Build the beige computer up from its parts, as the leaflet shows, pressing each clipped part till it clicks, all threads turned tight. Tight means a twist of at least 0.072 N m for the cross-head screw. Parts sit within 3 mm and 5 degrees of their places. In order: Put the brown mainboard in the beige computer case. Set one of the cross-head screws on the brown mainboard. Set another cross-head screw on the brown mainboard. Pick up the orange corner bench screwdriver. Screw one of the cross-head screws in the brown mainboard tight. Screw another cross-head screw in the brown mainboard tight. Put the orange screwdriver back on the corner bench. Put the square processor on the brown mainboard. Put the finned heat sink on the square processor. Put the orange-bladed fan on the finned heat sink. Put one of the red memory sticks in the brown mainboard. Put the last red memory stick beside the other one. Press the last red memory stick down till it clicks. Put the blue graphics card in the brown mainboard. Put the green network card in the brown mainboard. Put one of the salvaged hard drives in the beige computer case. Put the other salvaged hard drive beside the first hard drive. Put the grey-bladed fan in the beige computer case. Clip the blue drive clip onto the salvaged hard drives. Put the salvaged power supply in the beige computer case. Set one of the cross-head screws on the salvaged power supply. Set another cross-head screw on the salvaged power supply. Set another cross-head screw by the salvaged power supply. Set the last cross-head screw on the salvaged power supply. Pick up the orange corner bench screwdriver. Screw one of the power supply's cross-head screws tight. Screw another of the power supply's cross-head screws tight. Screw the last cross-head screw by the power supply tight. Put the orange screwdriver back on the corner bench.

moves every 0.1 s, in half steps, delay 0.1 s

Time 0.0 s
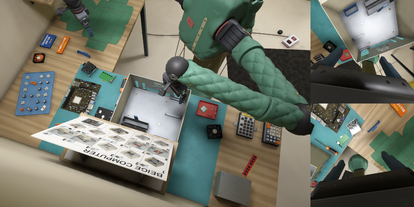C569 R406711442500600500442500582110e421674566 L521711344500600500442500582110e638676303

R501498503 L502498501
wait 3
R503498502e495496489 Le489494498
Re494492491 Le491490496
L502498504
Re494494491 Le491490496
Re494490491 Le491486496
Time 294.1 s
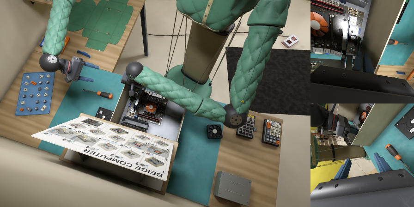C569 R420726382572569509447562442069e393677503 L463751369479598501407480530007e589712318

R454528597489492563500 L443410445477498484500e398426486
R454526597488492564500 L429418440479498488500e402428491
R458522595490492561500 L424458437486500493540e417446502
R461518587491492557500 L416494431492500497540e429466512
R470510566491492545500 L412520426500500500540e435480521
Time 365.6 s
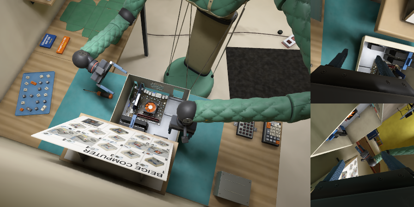C569 R456716360584525452554470579110e455743498 L531733297493598479404500529083e658648316

L602502439494500501500e569488523
L598504434494500501500e564492524
L593510427494500501500e555498523
L582512418494500501500e533502515
L574516408494500501500e522502510
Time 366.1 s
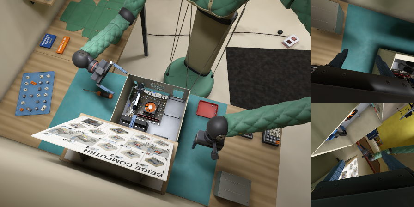C569 R456716360584525452554470579110e455743498 L558735279492596475404500529083e680645324

L566520400494500501500e505508503
L556522396494500501500e494510498
L552522395494500501500e485512494
L552522395493500503500e480512491
L551522397492500502500
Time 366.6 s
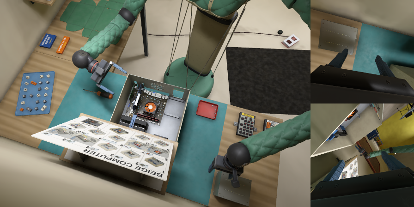C569 R456716360584525453554470579110e455743498 L575741252491595471404500530083e685645326

L553522393492500502500
L548520400
L543520408494500501500
L533514430494500501500e456518482
L519506457494500501500
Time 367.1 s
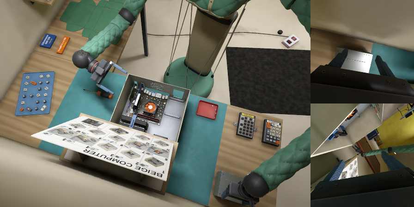C569 R456716360584526453554470579110e455743498 L588748224489594467405500530083e680649325

L508498481
hold
hold
hold
hold
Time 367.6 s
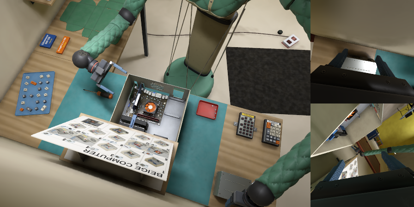C569 R456716360584525453554470579110e455743498 L591750218489593465405500530083e679650324

hold
hold
L498496503
hold
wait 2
L499528504
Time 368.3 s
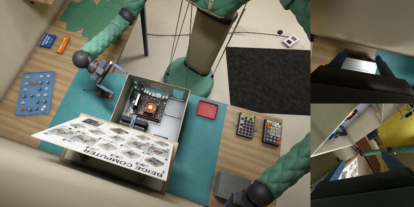C569 R456716360584525453554470579110e455743498 L591750218489593465405500530083e678650324

L499560504
L497574505
L498564503
L499546504e461528490
L501528506
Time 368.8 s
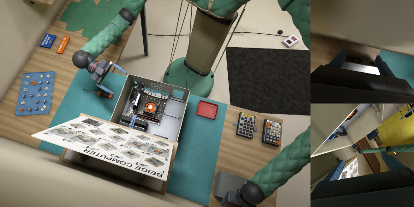C569 R456716360584525453554470579110e455743498 L591765218489593465405500530083e674656323

L502510511
L507502522
L510494531
L511496541
L513498545
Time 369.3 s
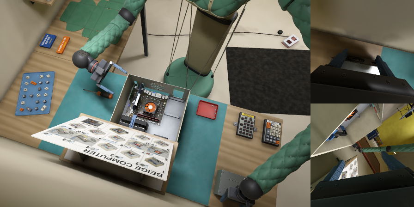C569 R456716360584525453554470579110e455743498 L592768222489593464405500530083e675657324

L514498548
L512498547
L514498548
L514498548e513496506
L514498543
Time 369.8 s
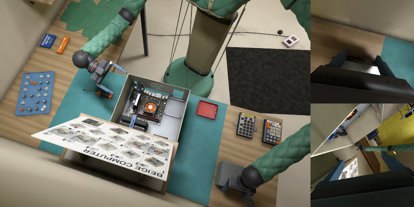C569 R456716360584525453554470579110e455743498 L595768233489593464405500530083e684655327

L509494530
L502492511
hold
hold
L501494503
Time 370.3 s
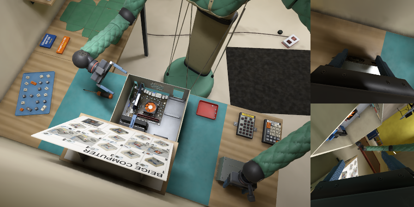C569 R456716360584525453554470579110e455743498 L596768237489593465405500530083e687653329

hold
hold
hold
L498472503
L501448503
L504434501
